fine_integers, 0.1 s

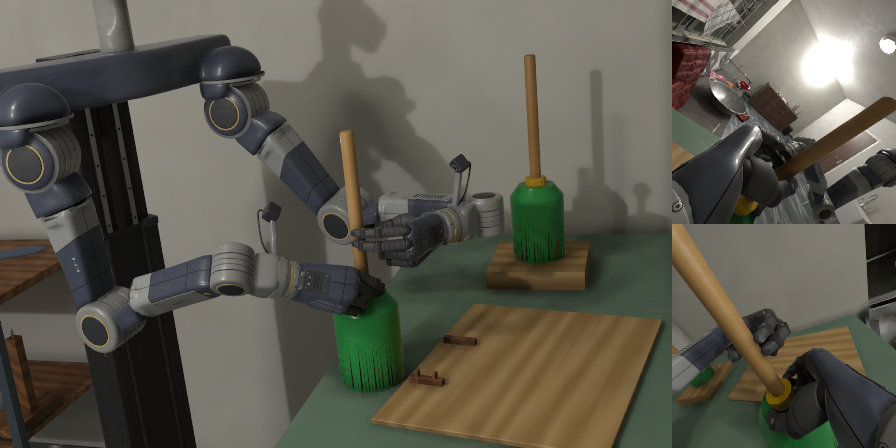R 468 111 970, -19 84 -50, 97 23 2, 30, tips 16 16 124, 14 78 125, 6 44 74, -10 40 66, -21 39 60. L 472 118 1060, -79 -62 1, -62 79 0, 22, tips 16 -28 124, 24 -65 126, 6 -65 126, -10 -43 56, -22 -42 51. Base. Camera 1451 -879 1491, -69 67 -28, 71 69 -11
46761,11069,96975,-13559,-17381,-8040,3014,1619,1559,12415,1431,7785,12482,617,4362,7431,-975,4015,6623,-2142,3935,5963,47157,11796,105967,5217,-15014,5231,2183,1581,-2819,12438,2414,-6503,12561,621,-6501,12614,-987,-4298,5622,-2173,-4163,5127,0,0,0

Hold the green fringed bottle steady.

46755,11033,95276,-13783,-17467,-7711,2807,-164,1949,12184,1014,8133,12539,615,4319,7435,-981,3948,6621,-2125,3943,5965,47224,11847,105905,6027,-14784,6043,3266,1481,-2119,12438,2315,-7203,12561,621,-7202,12514,-987,-4198,5822,-2108,-4076,5195,8,-1,-3
